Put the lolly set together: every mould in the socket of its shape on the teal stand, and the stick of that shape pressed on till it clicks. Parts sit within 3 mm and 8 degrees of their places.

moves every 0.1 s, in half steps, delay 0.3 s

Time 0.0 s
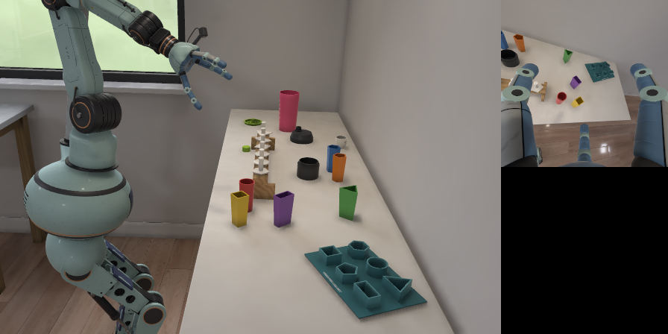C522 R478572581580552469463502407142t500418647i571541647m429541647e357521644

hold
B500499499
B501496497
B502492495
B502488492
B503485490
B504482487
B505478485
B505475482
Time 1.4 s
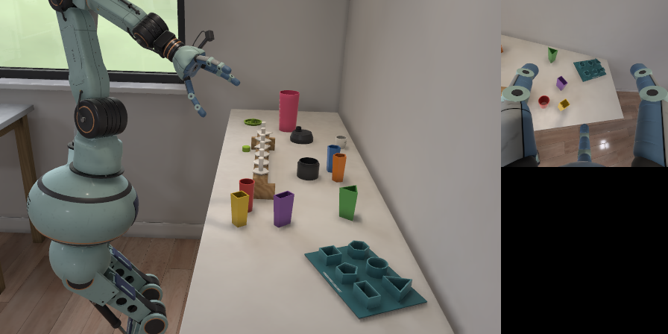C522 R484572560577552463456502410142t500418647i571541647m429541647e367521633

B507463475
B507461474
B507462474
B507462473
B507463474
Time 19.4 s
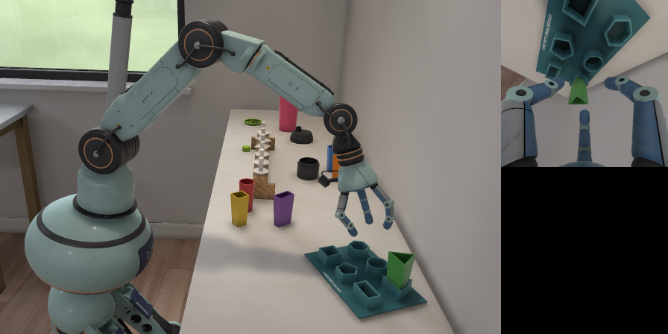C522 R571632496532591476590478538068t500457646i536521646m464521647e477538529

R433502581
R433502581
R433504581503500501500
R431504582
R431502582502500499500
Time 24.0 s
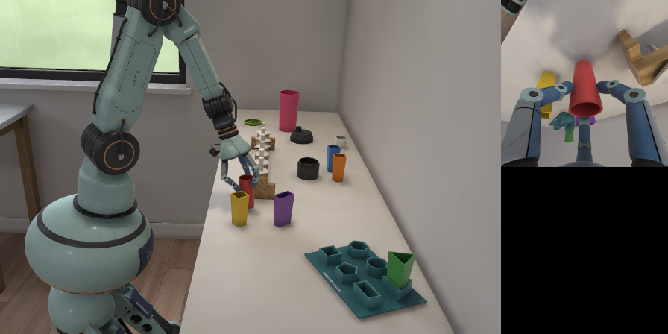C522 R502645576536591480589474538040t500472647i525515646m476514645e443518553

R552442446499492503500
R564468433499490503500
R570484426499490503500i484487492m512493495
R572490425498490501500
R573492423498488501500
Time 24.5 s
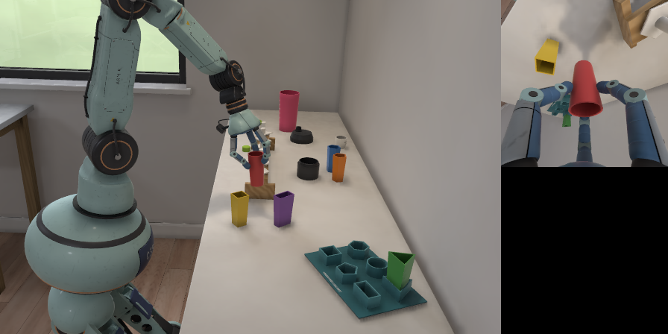C522 R510624568535592482587475543040t500472647i525515646m476514645e430514542

R575494422499488503500
R575494422499488503500
R574494425498488501500
R573494423498488501500
R573494423500488500500
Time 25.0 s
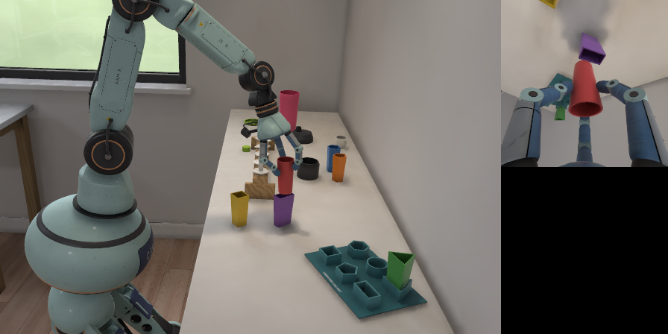C522 R530621547534593486583477551040t500472647i525514646m476514645e437516543

R575494422500488500500
R574494425498488501500
R572494425498488501500
R573494423500488500500m511493496
R572494425500488500500
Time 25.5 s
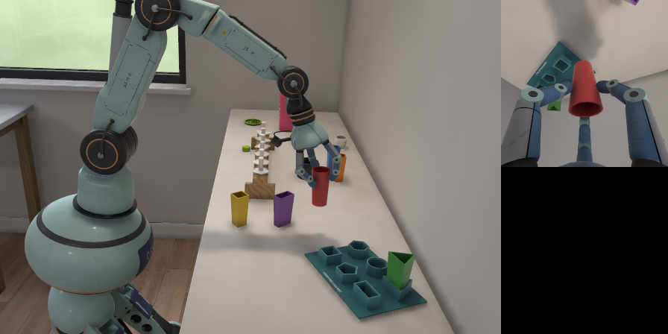C522 R550619526534594490577478560040t500472647i525514646m477514645e452521540

R572494425498488501500
R567500429499488503500
R562508433500490500500
R544518453500494500500
R524524474499496498500
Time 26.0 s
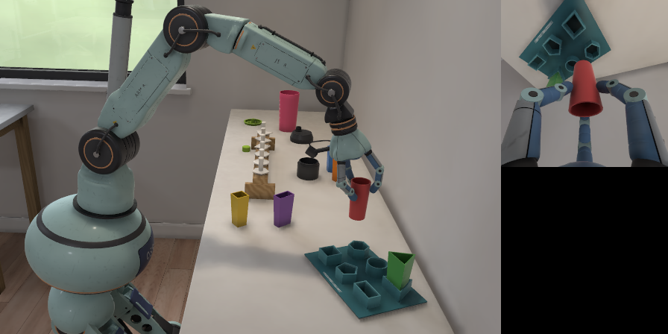C522 R571617506533594494570480569040t500472647i525514646m476514645e470532531

R509516490
R502504499
hold
Rt501515494i484487492m510493497
R500502500
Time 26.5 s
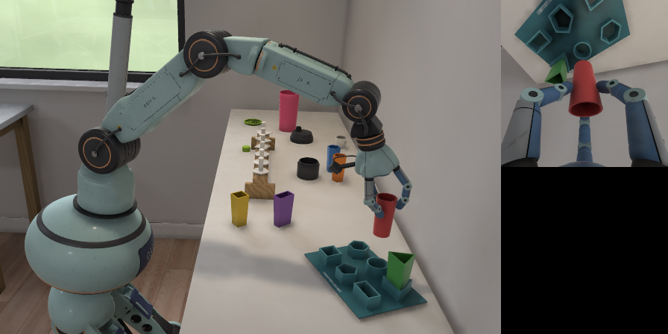C522 R581621495533594496565480573040t500472647i525514646m476514645e480543524

R500518500
R500538500
R502560499502500499500
R500574500
R499564498
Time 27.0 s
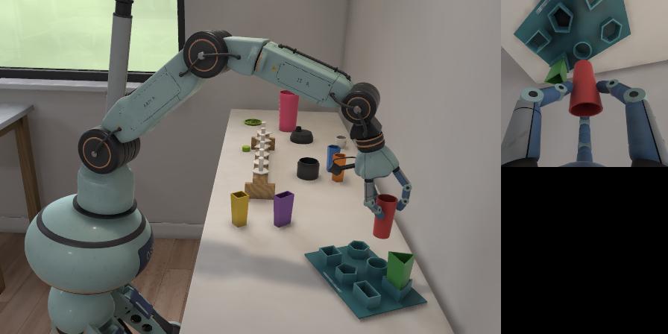C522 R581622495533594496565480573040t500472646i525514646m476514646e481543524

R500554500
R500542500
R498538501
R500534500
R500530500
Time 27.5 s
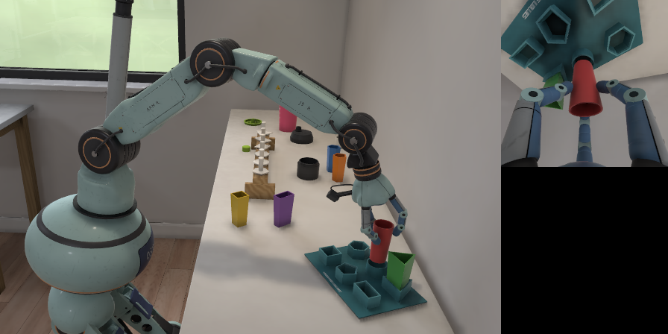C522 R581639494533594497565480573040t500472646i525514646m476514646e484548522

R500518500
hold
hold
Rt501511496i488490494m507494497
Rt500504499i496497499m502498500
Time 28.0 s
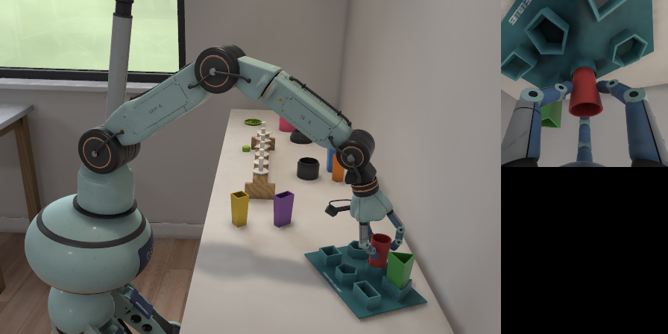C522 R581647494533594497565480573040t500472646i525514646m476514646e487551522

Rt500499500i501500500m499501500
Rt500497500i503501500m497502500
R500502500t500495500i504502500m496503500
Rt500491500i508504500m492504500
Rt500493500i506504500m494503500
Rt500496500i503502500
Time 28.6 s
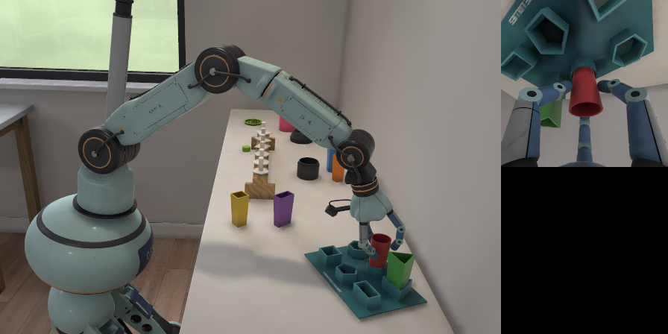C522 R581647494533594497565480573045t500469647i527515647m474515646e487551522

hold
hold
R500496500
R500480500
R498462501t500494500i505503500m494503500
R495452504500504500500t500491500i508505500m492505500
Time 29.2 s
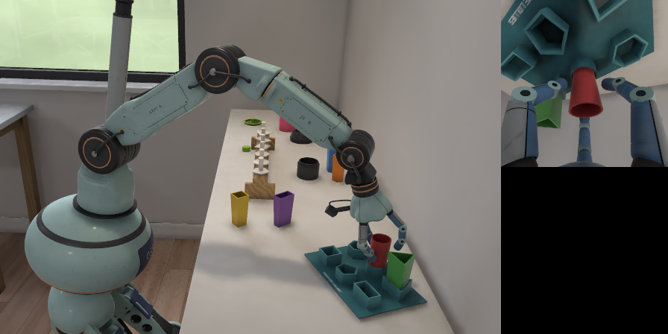C522 R581647494533594497565480573060t500462647i533519647m468519646e487551522

R491450510500508500500
R483460524502516499500
R472470534502526499500m498501500
R464478541501534497500
R462484547501536497500
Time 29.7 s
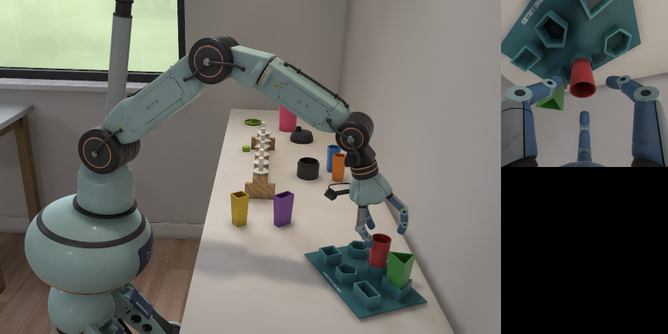C522 R580637496533594495569479570076t500454647i540523647m461523646e483546524

R460488547501536497500
R462492547503536497500
R462496547504536499500
R462496547504536499500
R460496547501536497500
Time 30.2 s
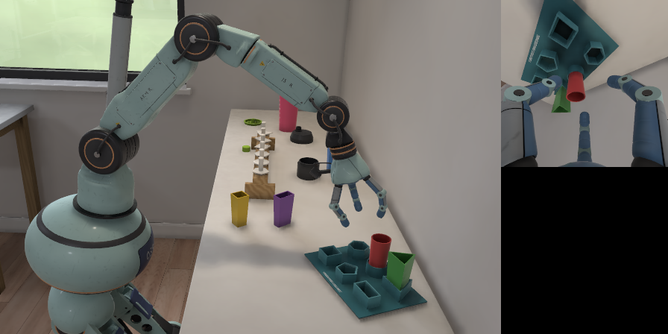C522 R569632508533593486586476544078t500453647i541524647m460523646e474535532

R460498547501536497500
R460498547502536495500
R462498547502536495500
R460498547503536497500
R460500547502536495500
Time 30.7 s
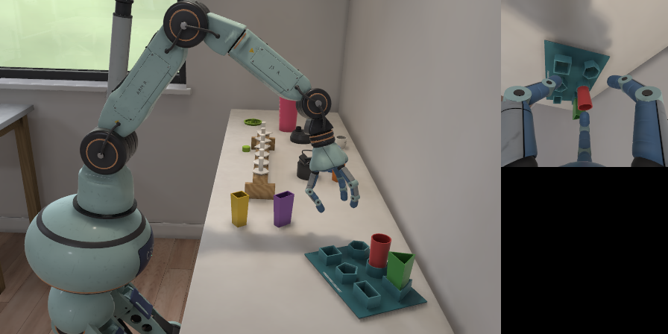C522 R558631521530592477595472512078t500453647i541524647m460523646e466529539

R462500547502536495500
R460500547504536494500
R460500547502536495500
R462500547502536495500
R463502548502536493500
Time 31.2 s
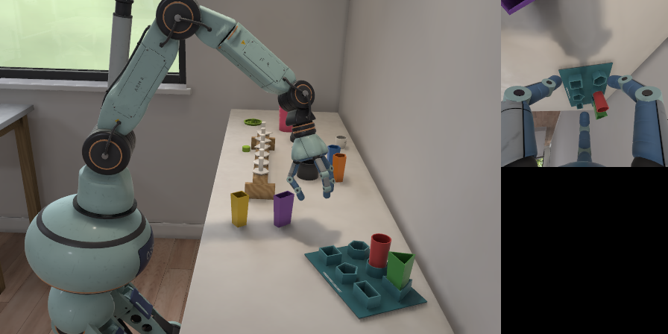C522 R547630534527591470592466479078t500453647i541524647m460523646e460525545

R462502547502536493500
R460504547502536493500
R460506547503536492500
R461508545502534493500
R464510541502530493500
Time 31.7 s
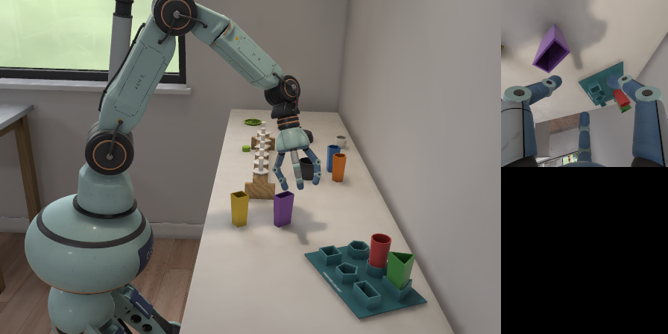C522 R536631546521590463577461449078t500453647i541524647m460523646e456523549

R475516531502524495500
R484518519501516497500
R493512509
R499504503500502500500
hold
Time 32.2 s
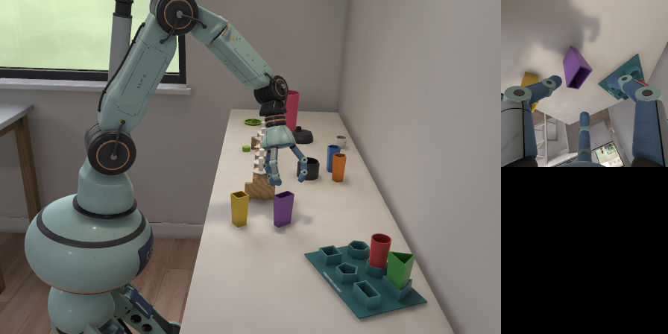C522 R527634557516590459557458430078t500453647i541524647m460523646e456523553

hold
R500514500500496500500
R499532498500494500500
R499546498
R502556499500498500500t500504500i497498500m503498500
R502550499i495497500m505497500
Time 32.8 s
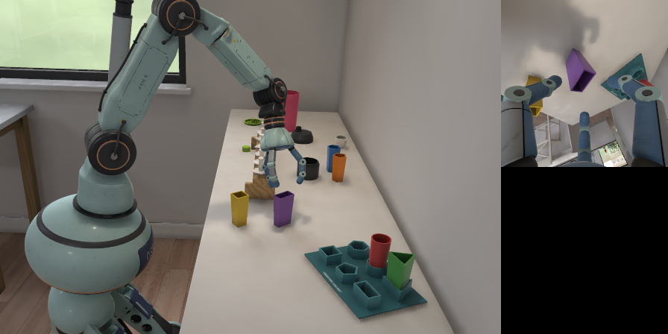C522 R527636557516590459557457429078t500453647i541524647m460523646e457524555

R499536498i497498500m503498500
R497518499t500505499i494496499m506496499
Rt500501500i500500499m499500500
Ri501500500m499501500
Rt500505501i495498501m504498501
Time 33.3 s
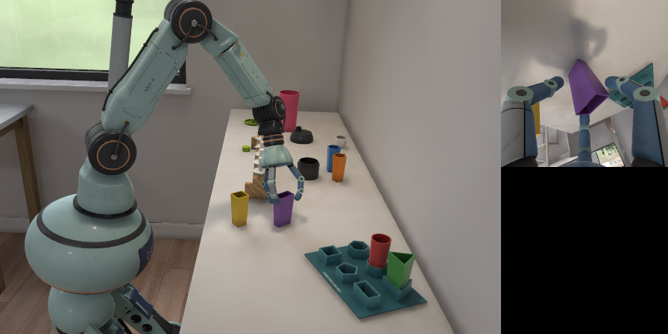C522 R527649557517590459558457431070t500456647i537522647m463521646e464529557

Rt500512500i490494500m510494500
Rt500512500i490494500m510494500
Rt500513500i500500499m499501500
R500502500t500513500i501502500
Rt500513500
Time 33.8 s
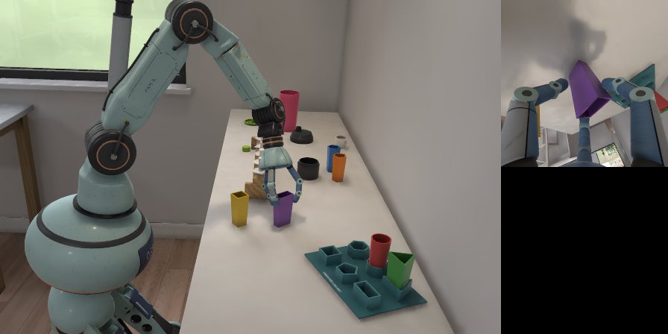C522 R527649557517590459558457431056t500466647i533518647m467518647e464529557

Rt500500499i495498499m506497499
Rt500500497i489494497m512494497
Rt500504496i484491495m517490495
Rt500509496i481490494m519490494
Rt500507497
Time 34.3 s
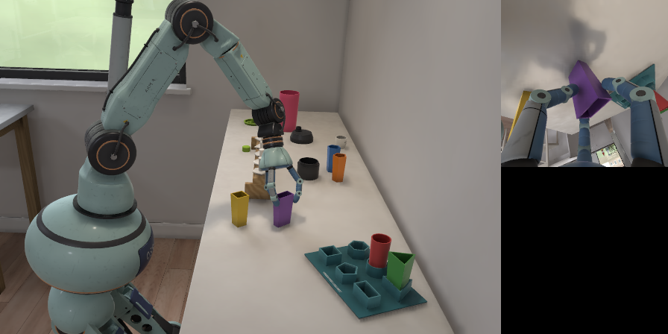C522 R527649557517590459558457431048t500479646i533518647m467519647e464529557

Rt500504498
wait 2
R503486492500496500500
R510470481500492500500m519495494
R518460457501482502500i482495494
R527456436501474502500
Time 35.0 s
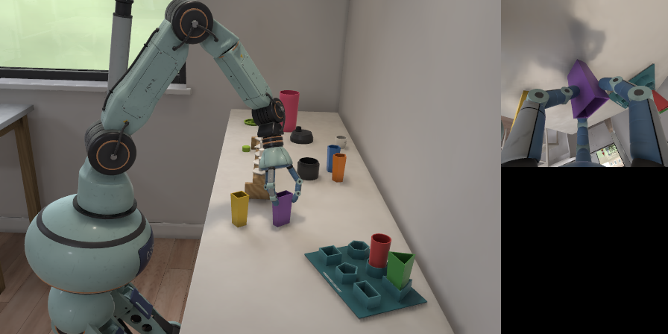C522 R527649557517590459558457431041t500483643i532514646m468514646e464529557

R535460418500468500500
R537468413500466500500
R537472413498466501500
R537474413498466501500
R537478413500464500500i481496494
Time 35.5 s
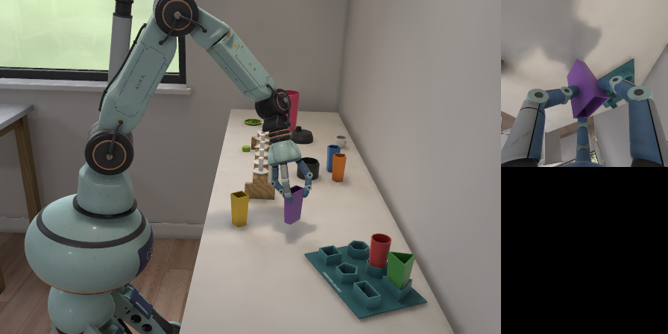C522 R534638541525590465573458445041t500483644i532514646m468514646e457524549

R539478412500464500500
R538478410498464501500
R539480412498464501500
R539480412500462500500
R539480412500462500500
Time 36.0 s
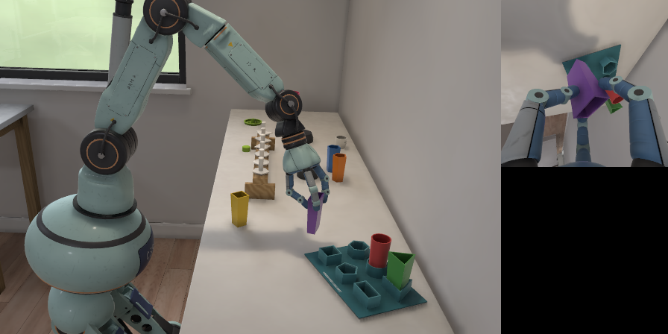C522 R545632517535590475587459472041t500483644i532514646m468514646e455522540

R538480410500464500500
R537480413500464500500
R539478412499462498500
R540480414499464498500
R536482420497466499500
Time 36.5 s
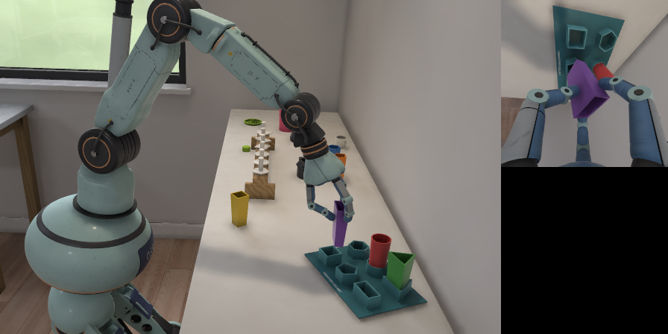C522 R556626493540591488592460502041t500483644i532514646m468514646e460526530

R532484426497470499500
R527486441500476500500
R518492459500484500500
R509496479499492498500i481496494
R502498495m519496494
